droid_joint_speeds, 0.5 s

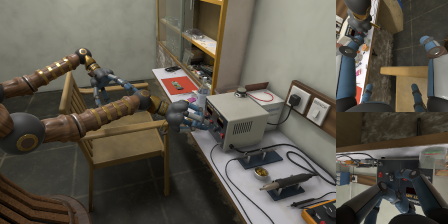R joints -32 22 2 64 -65 -54 30, 849 -26 81, 85 -35 -39, 53 59 62, 0, tips 0 34 115, 24 0 179, 0 -7 139, -24 0 179. L joints 12 -10 20 112 55 -91 11, 530 286 91, 49 -61 -62, -80 -60 -4, 195, tips 0 110 179, 110 0 179, 0 -110 179, -110 0 179. Torso joints 427. Camera 496 -652 609, 24 80 -55, 96 -29 0

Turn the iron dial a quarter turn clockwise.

[0.06, 0.07, -0.01, -0.17, -0.12, 0.07, 0.07, 1.00, 0.000, 0.002, 0.004, 0.000, 0.000, 0.000, 0.000, 0.000, -0.002, 0.000, 0.000, 0.000, 0.00, 0.00, 0.00, 0.00, 0.00, 0.00, 0.00, 0.00, 0.000, 0.000, 0.000, 0.000, 0.000, 0.000, 0.000, 0.000, 0.000, 0.000, 0.000, 0.000, 0.000]
